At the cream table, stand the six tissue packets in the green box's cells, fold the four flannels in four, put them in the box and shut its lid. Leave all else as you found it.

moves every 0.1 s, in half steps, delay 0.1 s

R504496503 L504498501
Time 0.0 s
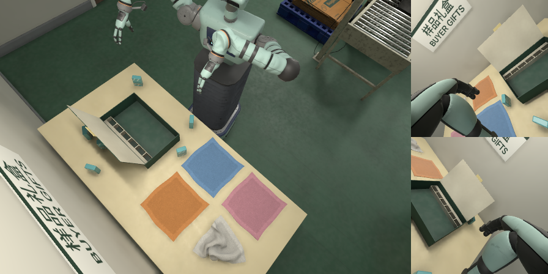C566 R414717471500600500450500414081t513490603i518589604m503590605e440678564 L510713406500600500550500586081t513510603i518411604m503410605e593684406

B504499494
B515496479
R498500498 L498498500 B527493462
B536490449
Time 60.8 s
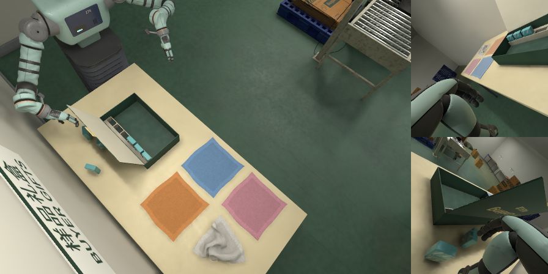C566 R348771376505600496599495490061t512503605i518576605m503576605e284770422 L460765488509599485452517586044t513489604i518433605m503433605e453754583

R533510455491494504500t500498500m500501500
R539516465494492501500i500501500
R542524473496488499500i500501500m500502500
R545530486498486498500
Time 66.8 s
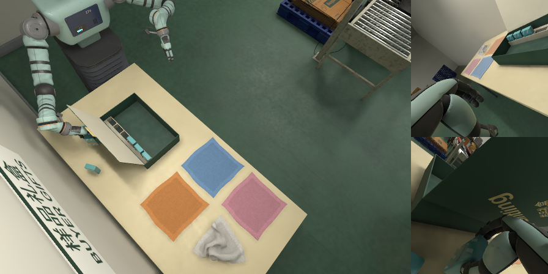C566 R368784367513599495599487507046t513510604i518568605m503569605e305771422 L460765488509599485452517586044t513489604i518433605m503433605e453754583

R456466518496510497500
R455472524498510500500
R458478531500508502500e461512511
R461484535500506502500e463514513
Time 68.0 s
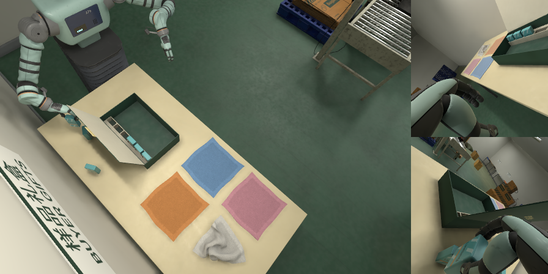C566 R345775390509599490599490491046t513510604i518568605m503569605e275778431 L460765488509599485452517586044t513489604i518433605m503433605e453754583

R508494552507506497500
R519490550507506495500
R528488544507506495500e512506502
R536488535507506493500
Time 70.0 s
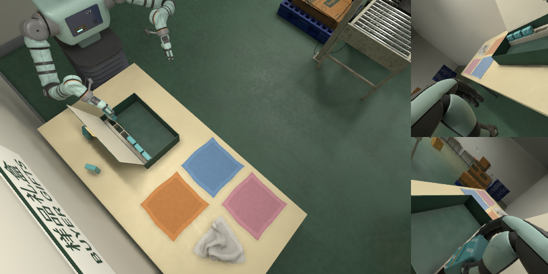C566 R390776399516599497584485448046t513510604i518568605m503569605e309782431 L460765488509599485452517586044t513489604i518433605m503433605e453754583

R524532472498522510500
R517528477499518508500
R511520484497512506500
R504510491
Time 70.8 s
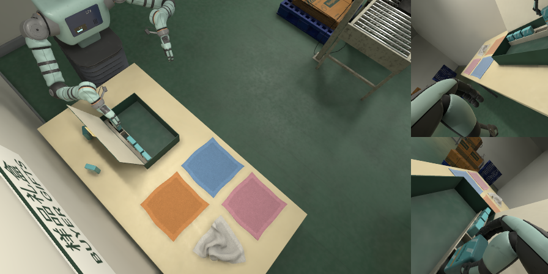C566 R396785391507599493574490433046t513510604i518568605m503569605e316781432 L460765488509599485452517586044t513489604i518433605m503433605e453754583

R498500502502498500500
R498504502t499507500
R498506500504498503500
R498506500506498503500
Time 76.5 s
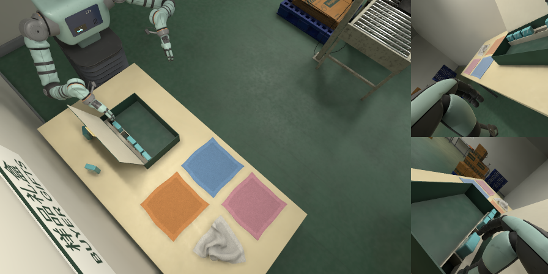C566 R385784401514599499581489442062t513502605i518576605m503577605e304786436 L460765488508599485452517586044t513489604i518433605m503433605e453754583

R451482535507490493500t500499500i500501500m500499500
R449484535507492493500m500499500
R447486531507494495500t500501500i500499500m500499500
R446486526507494495500t500505500i500495500m500498500e455502512
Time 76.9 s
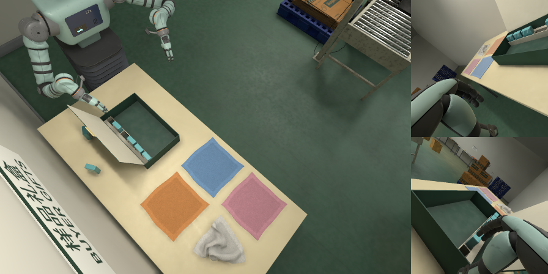C566 R374781409519598504584486448060t513503605i518575605m503575605e294789439 L460765488508599485452517586044t513489604i518433605m503433605e453754583

R443488522509498496500t500502500i500499500e453500511
R441492513513502498500t500502500i500498500m500498500e450496507
R441496499514508503500t500499500i500501500e451492503
R443502487515514505500t500501500i500498500e455488502
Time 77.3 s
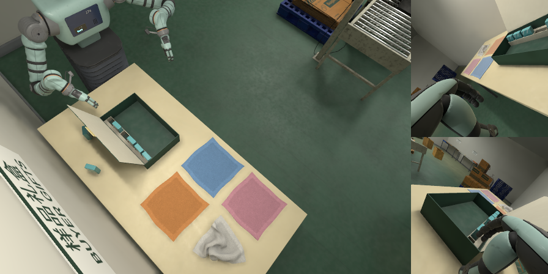C566 R362779414522597511584487448055t513506605i518573605m503574605e282789441 L460765488508599485452517586044t513489604i518433605m503433605e453754583

R450506474517518505500t500505500i500495500m500498500e464486497
R458508464517522507500t500502500i500498500m500497500e473484493
R465510457515524507500t500500499i500499500m500499500e482484488
R470512452513526507500t500504500i500496500m500497500e490486488
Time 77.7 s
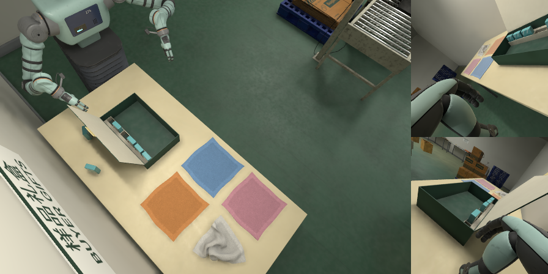C566 R351780409520596520577497436050t513508605i518569605m503572605e274786441 L460765488509598485452517586044t513489604i518433605m503433605e453754583

R477512449513526507500t500499500i500499500m500499500e497486483
R482508446513526507500t500504500i500497500m500498500e504484480
R484506444511526506500t500501500i500501500m500498500e508486479
R486504442509526506500t500503500i500498500m500499500e512486478
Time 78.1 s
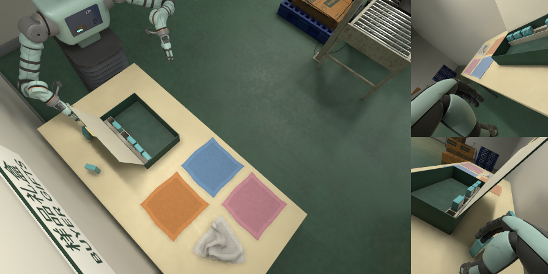C566 R346783396521594527561510421046t513510605i518567605m503570605e273782437 L460765488509598485452517586044t513489604i518433605m503433605e453754583

R493502442509526504500t500501500i500501500m500498500
R497500442508526501500m500499500
R499498443506524501500i500501500
R501494441504524501500
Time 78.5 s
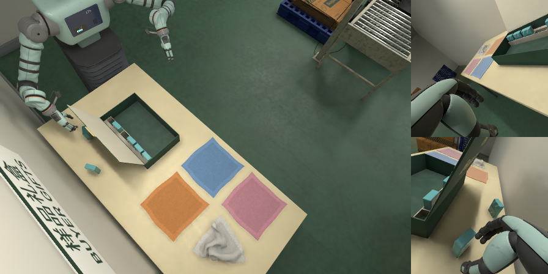C566 R344785384524592530546517413044t513511605i518567605m503568605e275779433 L460765488509599485452517586044t513489604i518433605m503433605e453754583

R505492442502522500500
R508490445500522500500e537488478
R510490445500520500500e541488479
R514488446498520498500
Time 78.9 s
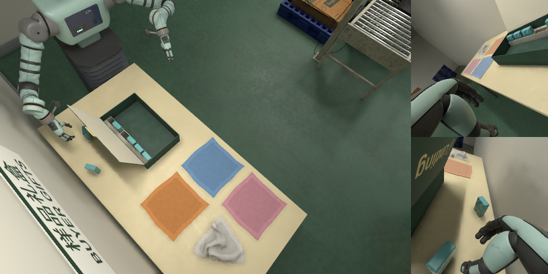C566 R345784371528591529530520407044t513511605i518568605m503568605e281776427 L460765488509599485452517586044t513489604i518433605m503433605e453754583

R516488446496520497500
R518488446494520499500
R522490447490520498500
R526492450489520496500
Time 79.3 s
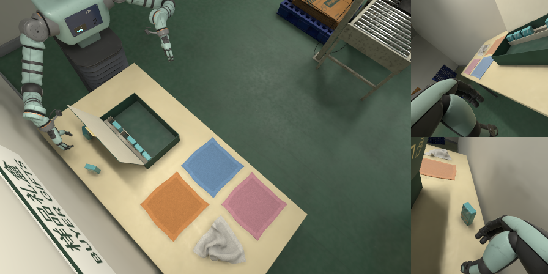C566 R349782358533591523516519403044t513511605i518568605m503568605e289772422 L460765488509599485452517586044t513489604i518433605m503433605e453754583

R529496453487520495500
R533500455485520495500
R534504458481518494500
R538510462476518496500
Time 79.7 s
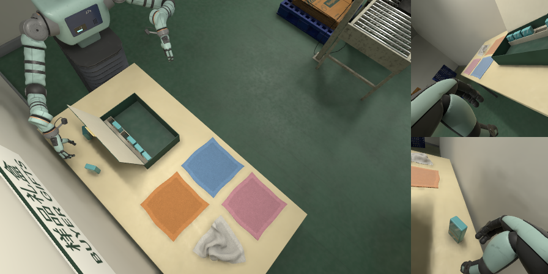C566 R355782346539592510501511401044t513511605i518568605m503568605e296769420 L460765488509599485452517586044t513489604i518433605m503433605e453754583

R540514469474518495500
R540518473474518495500
R541520477472518495500
R540522481472516497500
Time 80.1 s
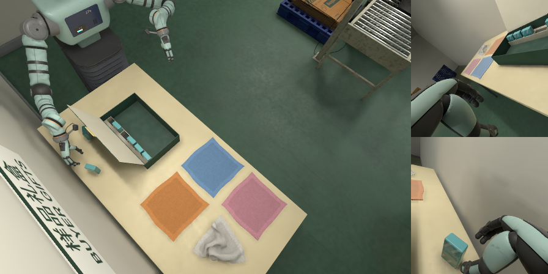C566 R363786337541590489488494401044t513511605i518568605m503568605e303770421 L460765488509599485452517586044t513489604i518433605m503433605e453754583

R533518486478512498500
R524512490484508497500
R513504496490504498500
hold
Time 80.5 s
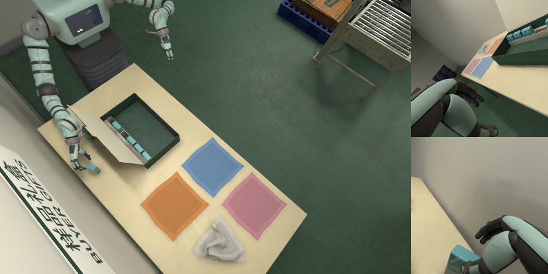C566 R370790332541587471478479405044t513511605i518568605m503568605e308772422 L460765488509599485452517586044t513489604i518433605m503433605e453754583

hold
hold
hold
R500502500
R500508500
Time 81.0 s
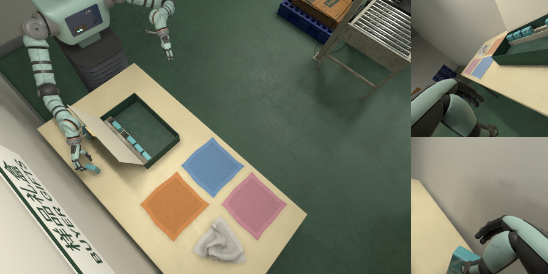C566 R371790332541586470477477405044t513511605i518568605m503568605e309772423 L460765488509599485452517586044t513489604i518433605m503433605e453754583

R500510498
R500514498i500499500
R500514498
R500514500t500501500
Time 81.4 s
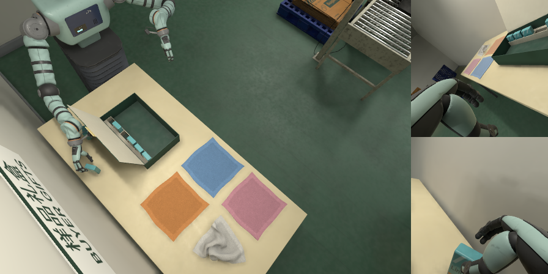C566 R371793332541586470477477405044t513511605i518568605m503568605e309772423 L460765488509599485452517586044t513489604i518433605m503433605e453754583

R500516502m500499500
R498516502
R498512500
R500508502
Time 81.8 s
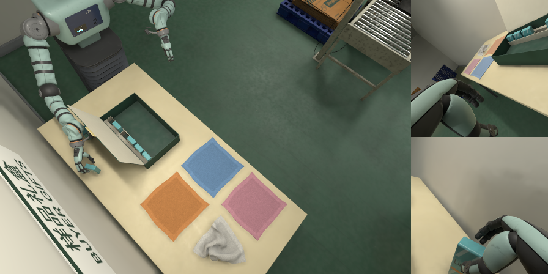C566 R372797331541586470477477405043t513512605i518567605m503567605e310773423 L460765488509599485452517586044t513489604i518433605m503433605e453754583

R500504502
hold
hold
Rt500503500i500497500m500497500
Rt500505500i500495500m500495500
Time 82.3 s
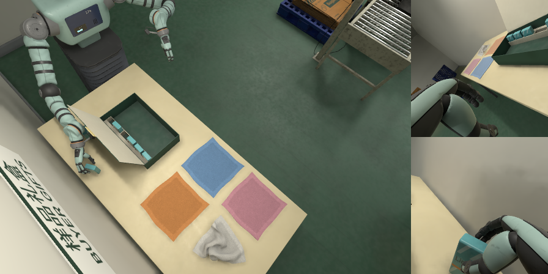C566 R372799331541586470477477405042t513512605i518567605m504567605e310773423 L460765488509599485452517586044t513489604i518433605m503433605e453754583

Ri500495500m500495500
Rt500505500i500495500m500495500
Rt499505500i500495500m500495500
Ri500495500m500495500
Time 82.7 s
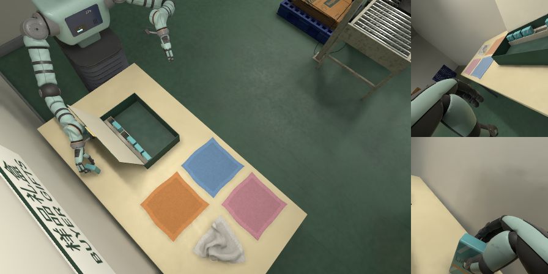C566 R372799331541586470477477405031t513517605i518561605m504561605e310773423 L460765488509599485452517586044t513489604i518433605m503433605e453754583

Rt500505500i500494500m500495500
Rt500505500i500494500m500495500
Rt500501500i500499500m500495500
Rt500502499i500498499m500499499
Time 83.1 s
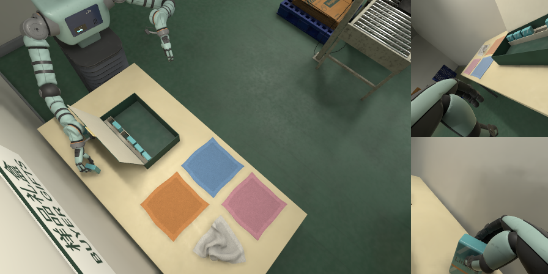C566 R372799331541586470477477405022t513521605i518556606m504555606e310773423 L460765488509599485452517586044t513489604i518433605m503433605e453754583

Rt501507498i500495499m500499499
Rt501511497i500493498m500499499
hold
Rm500497499
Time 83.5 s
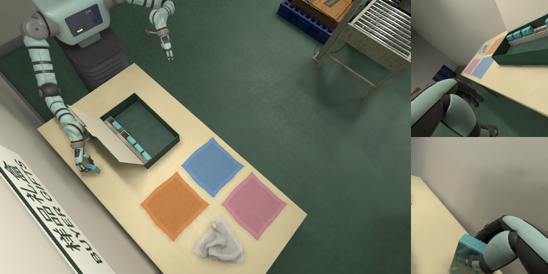C566 R372799331541586470477477405020t513522604i518555605m504555605e310773423 L460765488509599485452517586044t513489604i518433605m503433605e453754583

hold
hold
R498490502
R497484504
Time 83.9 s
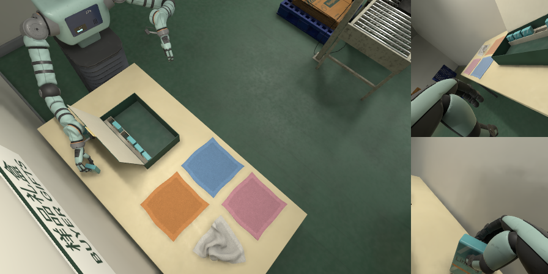C566 R372799331541586470477477405019t512523604i518555605m504554605e310773423 L460765488509599485452517586044t513489604i518433605m503433605e453754583

R491476506500498500500
R482472511502498500500
R470470519506498499500
R461470525509496498500
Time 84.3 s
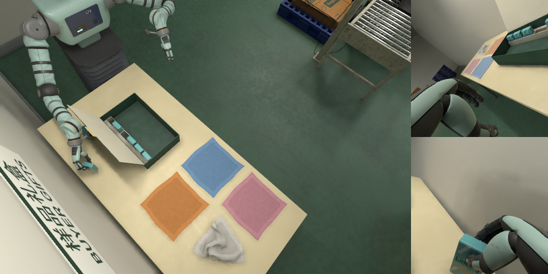C566 R369794333541586471478479405019t512523604i518555605m504554605e308773424 L460765488508599485452517586044t513489604i518433605m503433605e453754583

R454470528509496498500
R454470530511496498500
R454470530511496498500e459504502
R455470532509496498500
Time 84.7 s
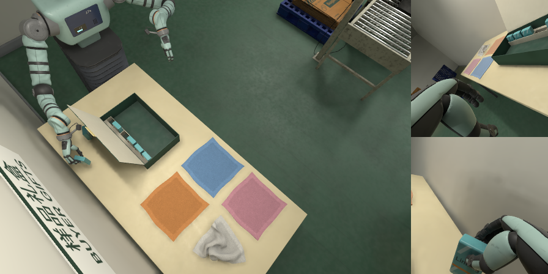C566 R360789339544587479481486403019t512523604i518555605m504554605e299776425 L460765488509599485452517586044t513489604i518433605m503433605e453754583

R457470535508496500500
R458472537508496500500
R460472537508496500500
R462470540506496499500
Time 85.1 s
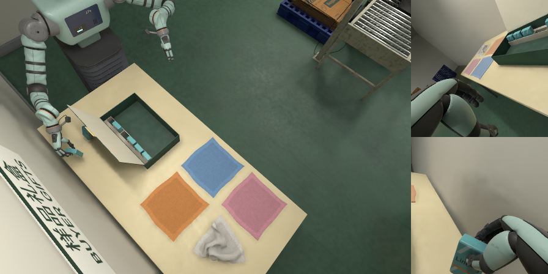C566 R351783347545588485484492402019t512523604i518555605m504554605e290778427 L460765488509599485452517586044t513489604i518433605m503433605e453754583

R466470542506496499500
R469472545506494499500
R473474548506494499500
R476476550506494499500
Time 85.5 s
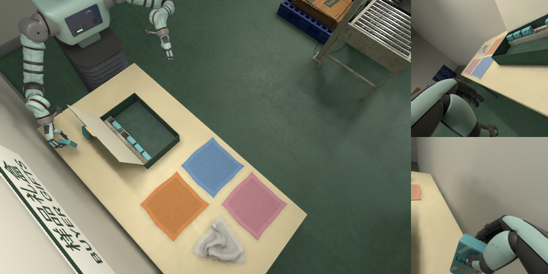C566 R344777357546588490487496401019t512523604i518555605m504554605e284780430 L460765488509599485452517586044t513489604i518433605m503433605e453754583

R482478554506492499500
R485480556507490497500
R493482558507488497500
R497486558507488497500
